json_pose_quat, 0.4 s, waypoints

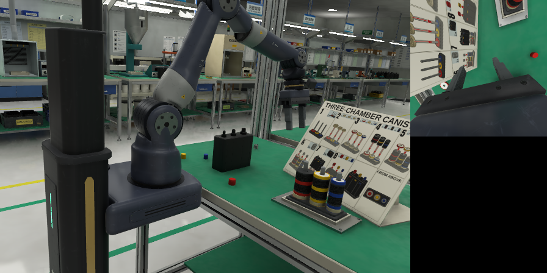R 528 -132 188, 0 -21 -98, -100 -1 0, 65. Base. Camera -428 -757 413, 64 73 -25, 76 -64 7
{"arm": {"position": [0.528, -0.132, 0.188], "rotation": [0.075, 0.706, -0.700, 0.074], "gripper": 0.065}, "base": [0.000, 0.000, 0.000]}

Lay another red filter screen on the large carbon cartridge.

{"arm": {"position": [0.635, -0.039, 0.146], "rotation": [0.101, 0.785, -0.597, 0.132]}}
